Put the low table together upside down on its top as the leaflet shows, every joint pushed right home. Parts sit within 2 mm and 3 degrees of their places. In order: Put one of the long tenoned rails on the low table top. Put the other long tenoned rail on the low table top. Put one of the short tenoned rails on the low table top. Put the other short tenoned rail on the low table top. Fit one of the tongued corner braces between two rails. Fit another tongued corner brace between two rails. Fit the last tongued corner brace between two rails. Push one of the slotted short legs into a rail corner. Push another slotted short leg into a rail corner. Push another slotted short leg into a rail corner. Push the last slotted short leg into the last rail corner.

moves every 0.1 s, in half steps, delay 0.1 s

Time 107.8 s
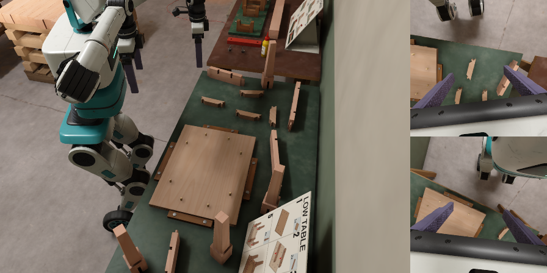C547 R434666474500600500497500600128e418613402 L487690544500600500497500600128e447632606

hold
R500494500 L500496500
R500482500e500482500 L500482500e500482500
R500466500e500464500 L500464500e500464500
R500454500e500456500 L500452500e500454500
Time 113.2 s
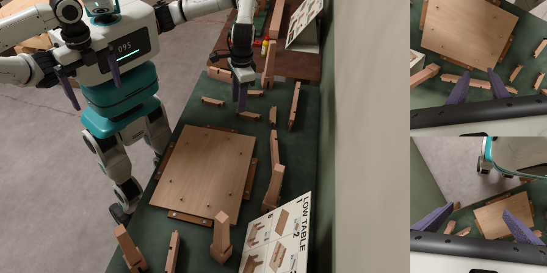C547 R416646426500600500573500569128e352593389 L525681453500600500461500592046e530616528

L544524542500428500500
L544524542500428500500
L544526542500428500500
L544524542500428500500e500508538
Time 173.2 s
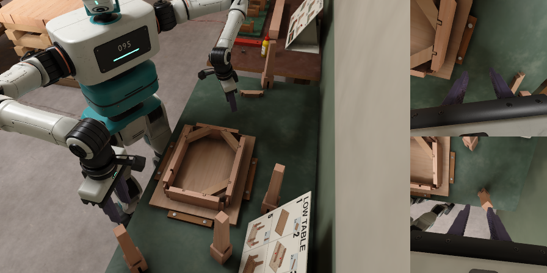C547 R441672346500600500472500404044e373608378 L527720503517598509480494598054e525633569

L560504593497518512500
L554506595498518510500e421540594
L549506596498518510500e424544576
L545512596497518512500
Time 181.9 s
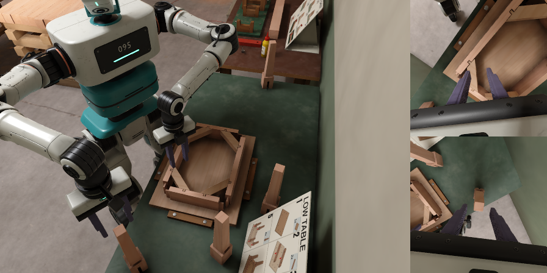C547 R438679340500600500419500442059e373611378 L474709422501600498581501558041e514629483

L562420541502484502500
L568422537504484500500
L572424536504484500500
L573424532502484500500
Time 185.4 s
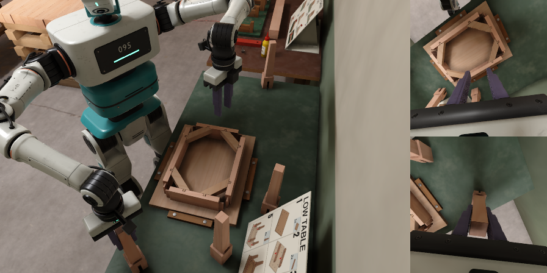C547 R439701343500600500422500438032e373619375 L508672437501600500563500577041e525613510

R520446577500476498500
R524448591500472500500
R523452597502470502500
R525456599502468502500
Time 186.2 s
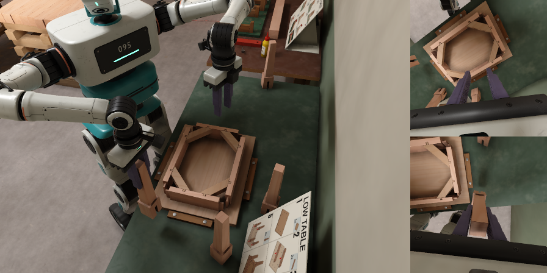C547 R449684383500600500455500411032e375605380 L508672437501600500563500577041e525612510

R525478597502470500500
R518496575502476500500
R512510547500484500500
R505510520
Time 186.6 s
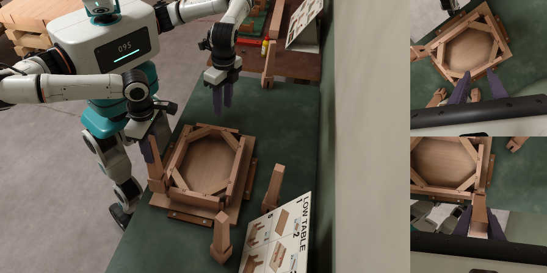C547 R454682399500600500472500404032e382603382 L508672437501600500563500577041e525612510

R502502506 L500500500
hold
hold
R500506500502500500500
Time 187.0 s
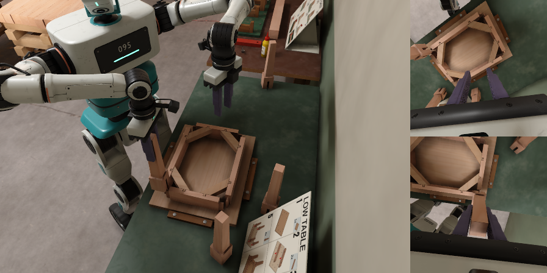C547 R454683400500600500472500404032e382603382 L508672437501600500563500577041e525612510

R500514500
R500518500
R502516500
R504516502
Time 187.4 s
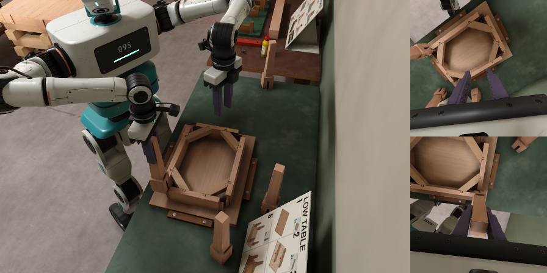C547 R454687400500600501473501404032e383604382 L508672437501600500563500577041e525612510

R504516502
R502516502
R502516502
R500516502
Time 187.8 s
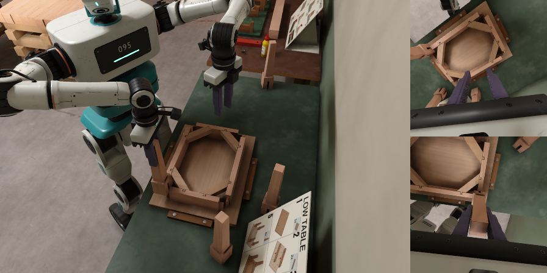C547 R455690400500600500472500404032e384606381 L508672437501600500563500577041e525612510

R500518502
R500524500502498498500
R500528500e504506498
R500530502e506506498
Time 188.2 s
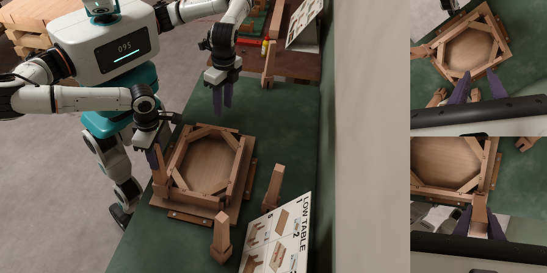C547 R455696400500600501473501404032e385608381 L508672437501600500563500577041e525612510

R502530502
R500528502
R500524502
R500514502
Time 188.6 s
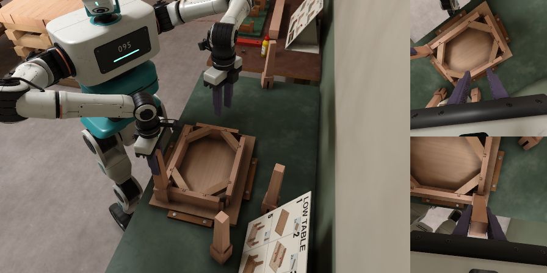C547 R455701400500600500473500404032e386610380 L508672438501600500563500577041e525612510

hold
hold
R500508500500500500523
R500504500500500500527
hold
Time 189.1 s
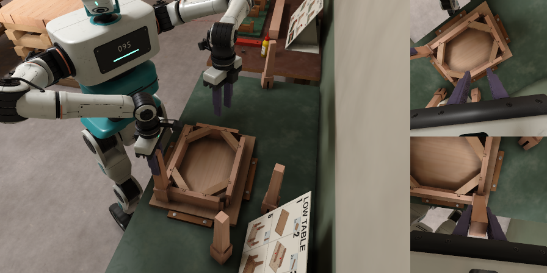C547 R455701400500600500473500404032e387610380 L508672438501600500563500577041e525612510

hold
hold
R498496500
R498480500
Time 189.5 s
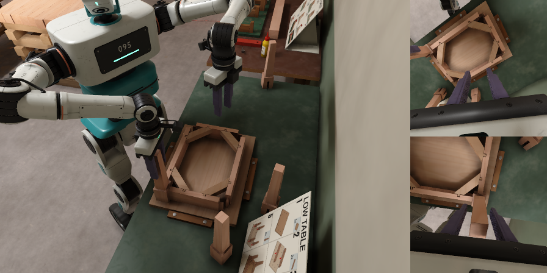C547 R455701400500600500473500404059e386610380 L508672437501600500563500577041e525612510

R498460500
R496434502
R492414504
R482406505
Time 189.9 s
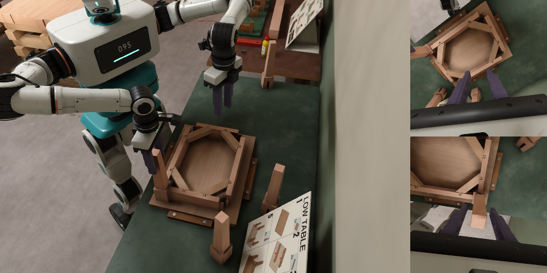C547 R454691400501600500473500404059e383605381 L508672437501600500563500577041e525612510

R474410507e465462514
R472434509
R474460509
R484482503
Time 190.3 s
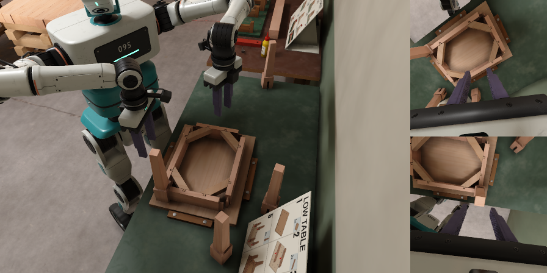C547 R449674402501600500473500404059e375599383 L508672438501600500563500577041e525612510

hold
hold
hold
hold
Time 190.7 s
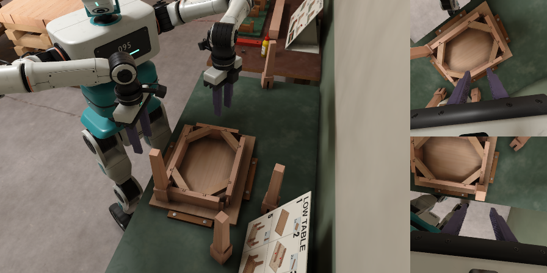C547 R447672403501600500473501404059e375599383 L508672437501600500563500577041e525612510

R500500500 B500500501
B500500507
B501500518
B502500530
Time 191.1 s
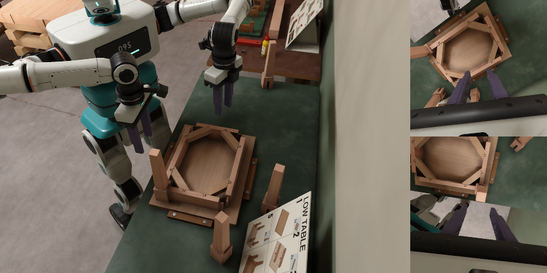C547 R450672403501600500476501403059e378599383 L510672440501600500562499579041e525612513

L502500502 B503500542
R502500502 L502500502 B503500553
R502500502 L502500502 B504500562
B505500568
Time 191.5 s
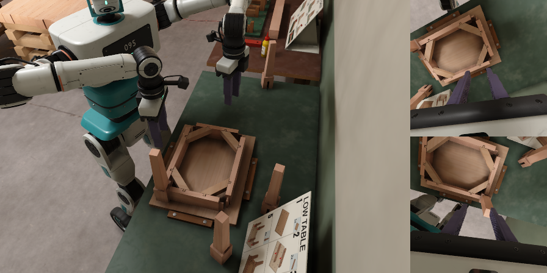C547 R465672411500600501491501400059e398598379 L519672456501600500549500587041e523612531

R502500500 B505501573
B505501575
L500500502 B504500575
B504500573
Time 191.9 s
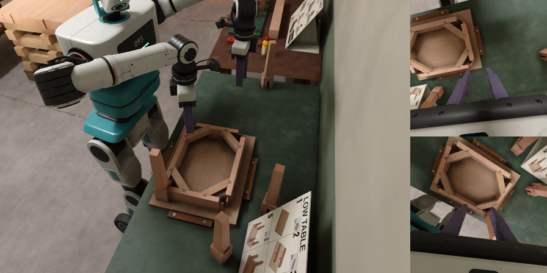C547 R486672426500600500514500401059e427598380 L528672483500600500528500596041e515613556

B504500568
B504500562
B504500553
B503500543
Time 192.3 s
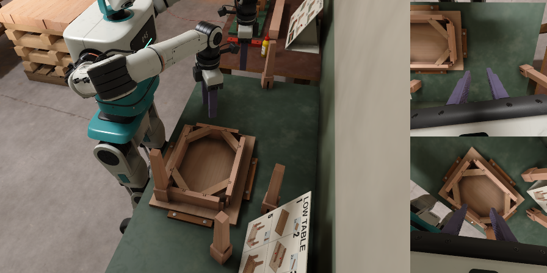C547 R501672444500600500534500406059e451598385 L531672507500600500507500600041e504613575

B502500532
R498500498 L500500498500500500500 B501500520
hold
L500500496
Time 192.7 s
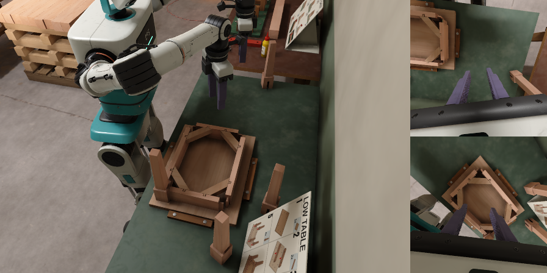C547 R504672448500600500538500408059e459598388 L531672513500600500502500600041e499613581

hold
hold
R500500500
hold
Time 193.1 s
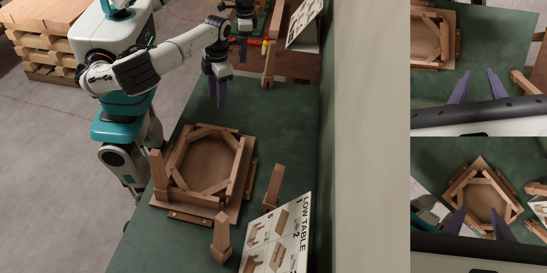C547 R504672448500600501538500408059e459599388 L531672513500600500502500600041e499613581

hold
R501500480500498500500
R500500456500494500500
R499502428500492500500
R500502408500490500500
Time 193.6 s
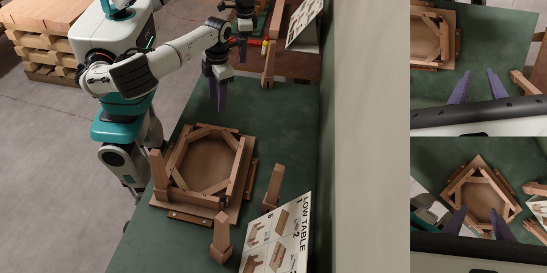C547 R504672441500600501541500409059e454601382 L531672513500600500502500600041e499613581

R501500398500488500500
R501500396500486500500e448526455
R501502394498486500500
R501500394498488500500
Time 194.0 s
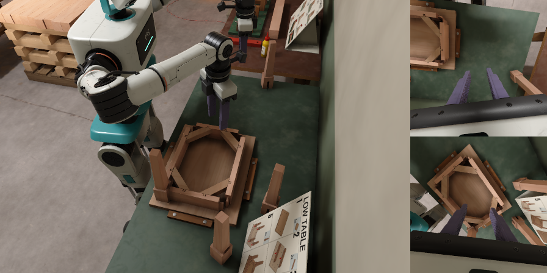C547 R504673416501600501551501414059e443608372 L531672513500600500502500600041e499613581

R501500396498488500500
R503500396498488500500
R503500396498488500500
R501502396498488500500e475514487
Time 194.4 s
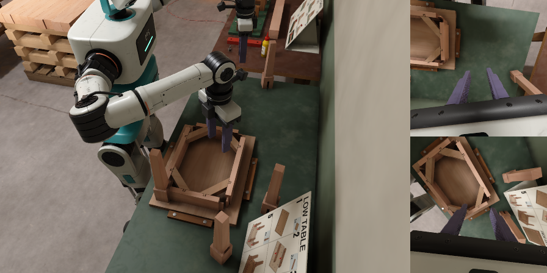C547 R504673393501600501558501419059e434615366 L531672513500600500502500600041e499613581

R501502394498486500500
R501502394498486500500
R501504396498488500500
R503506396498488500500
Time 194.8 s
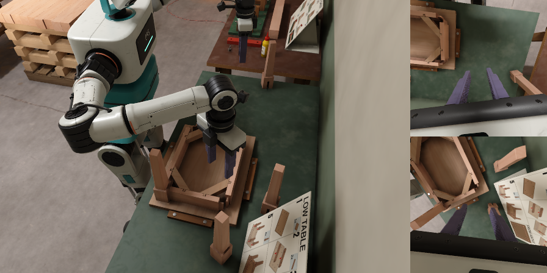C547 R504674370500600501566501425059e430618364 L531672513500600500502500600041e499613581

R503512398498488500500
R503518404498488500500
R501524430498490500500
R502526458e506502500
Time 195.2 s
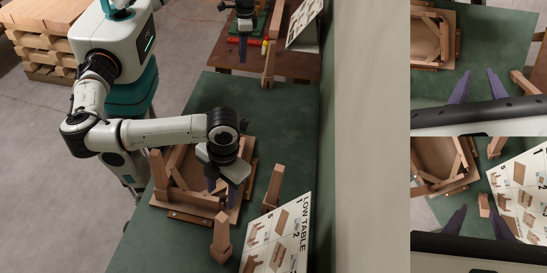C547 R504677350500600501572501431059e431621363 L531672513500600500502500600041e499613581

R503518482e500496502
Re500500500
hold
hold
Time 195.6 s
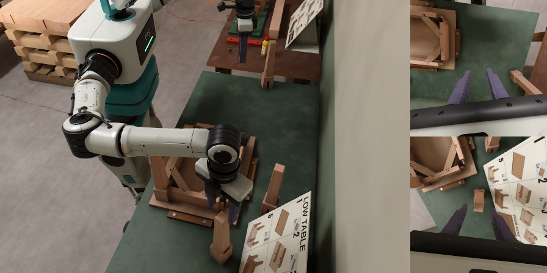C547 R504679348500600500573500431059e431621363 L531672513500600500502500600041e499613581

R500516498
R500532498498498500500
R500546500
R500552500
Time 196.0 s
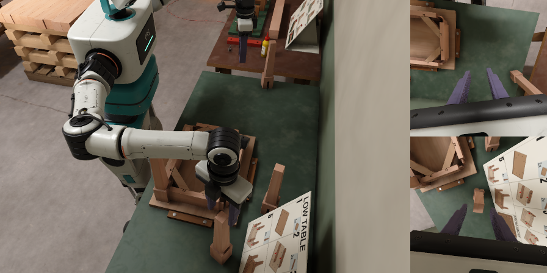C547 R504686348500600499573500432059e431623363 L531672513500600500502500600041e499613581

R500556500
R500556500
R500556500
R500554500500500498482
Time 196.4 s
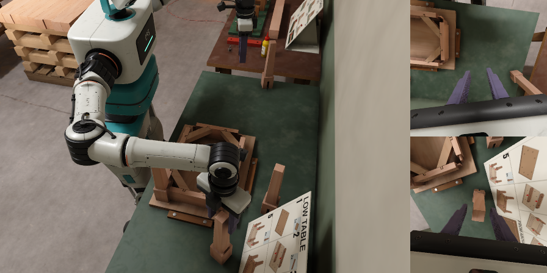C547 R504696348500600499573500432059e431626362 L531672513500600500502500600041e499613581

R500548500e500508498
R500538500e504502500
R500520500
hold
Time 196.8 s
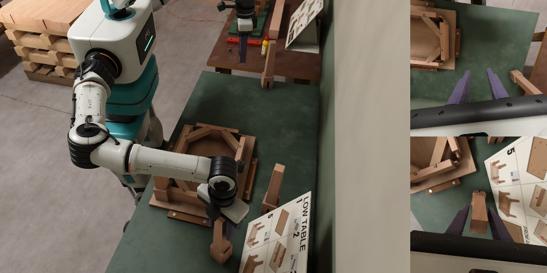C547 R504706347500600499573499432041e431628362 L531673513500600500502500600041e499613581

hold
R500500500500500500460
hold
hold
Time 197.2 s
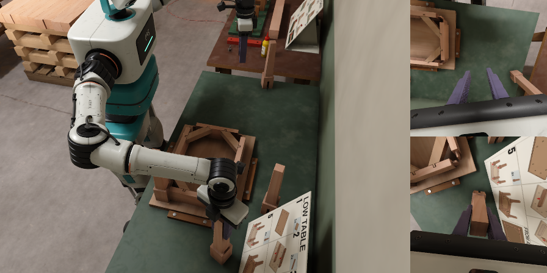C547 R504706347500600499573499432032e431628362 L531672513500600500502500600041e499613581

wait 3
R502486506
R503470514500496500500
R506450532500488500500
R507438552500480500500
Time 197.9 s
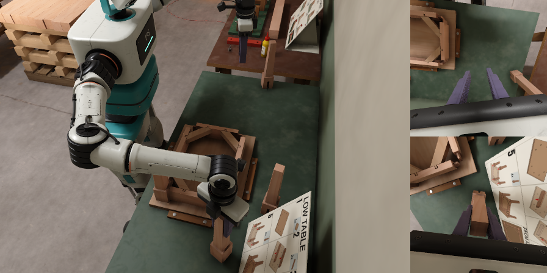C547 R504702350500600499575499434032e430626362 L531672513500600500502500600041e499613581

R511438567500474500500
R513444573500472500500
R512448577502472500500
R512452579502470500500
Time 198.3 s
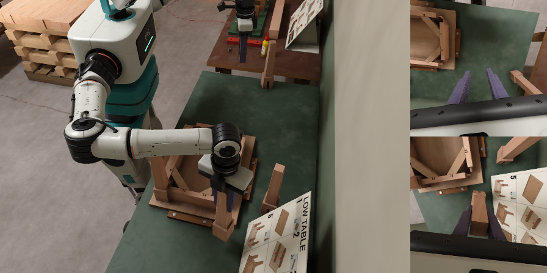C547 R507689364501600499586499450032e432622363 L531672513500600500502500600041e499613581

R512458581500470500500e523472513
R512468575500472500500
R509490557500478500500
R504510532502488502500
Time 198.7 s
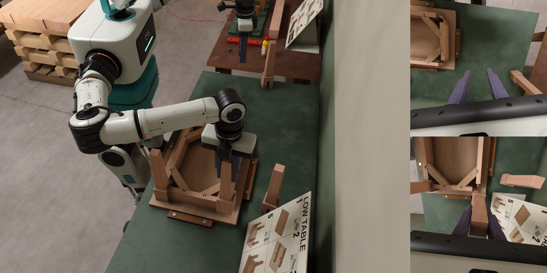C547 R510681381501600499595499469032e437618366 L531672513500600500502500600041e499613581

R501510514502496500500
hold
R500498500500500500500
hold
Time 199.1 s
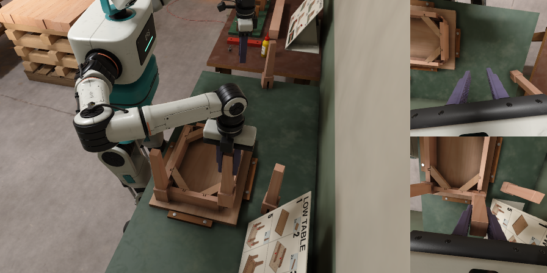C547 R510683384500600500596499473032e437618366 L531672513500600500502500600041e499613581

hold
R500506500
R500514500500500498500
R500518500
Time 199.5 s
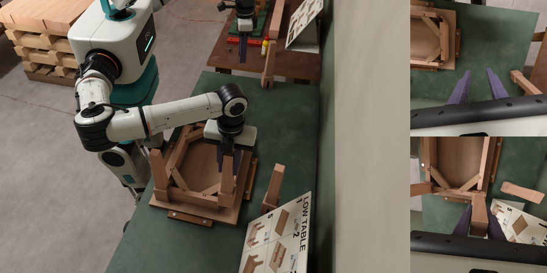C547 R510684384500600500596500473032e437619366 L531672513500600500502500600041e499613581

R500518502
R500518504
R498518504
R498518502
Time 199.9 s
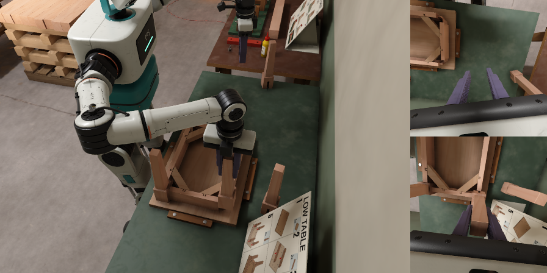C547 R510689384501600500596499473032e437620365 L531672513500600500502500600041e499613581

R498518502
R500524500
R500530500
R500532500
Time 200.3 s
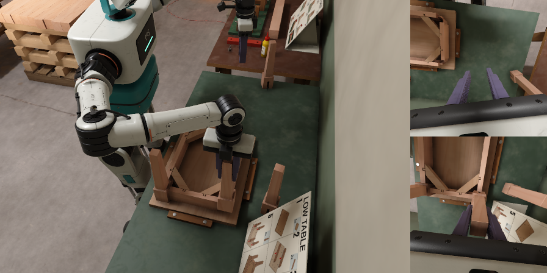C547 R510695384501600500596499473032e437622365 L531672513500600500502500600041e499613581

R500532500
R500532500
R500528500e502502500
R500516500
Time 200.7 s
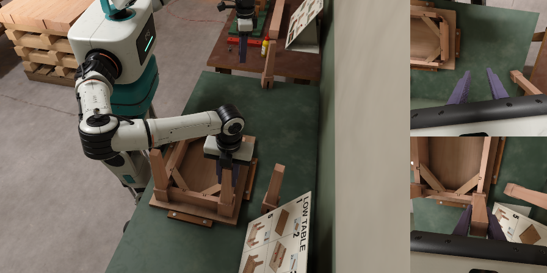C547 R510701384501600500596499473033e438623365 L531672513500600500502500600041e499613581

hold
hold
hold
R498508500500500500523 L505500512500496500500
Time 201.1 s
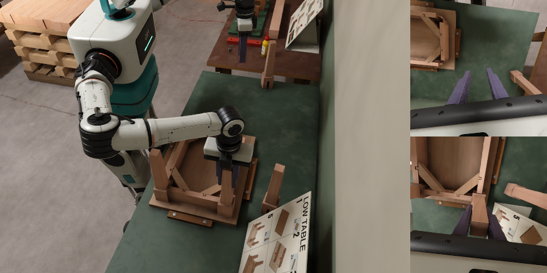C547 R510701384501600500596499473032e438623365 L531672513501600500502500600041e499613581

R498504500500500500527 L509500526500492500500
L516500547500488500500
R500500500 L519500563500482500500
R500484500 L521500571500480500500
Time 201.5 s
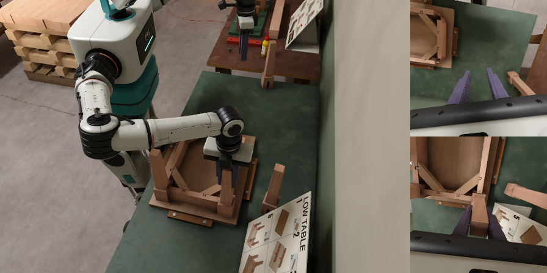C547 R510701384501600500596499473053e438623365 L534672522501600500493500600041e497614588

R500460500 L521498569500482502500
R500432500 L515498555500486502500
R502412500 L510500535502490500500
R512404501e511466513 L505500516
